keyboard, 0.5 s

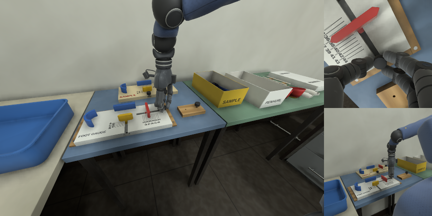R 5 291 413, 0 100 0, 35 0 94, 14, tips 0 -18 176, 15 19 178, -15 17 177. Base. Camera 335, 0 59 81, 100 0 0

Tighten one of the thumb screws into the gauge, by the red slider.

> a2 w3 e48 x13 thumb 0 5 -3 index 0 -5 -3 middle 0 -5 -2
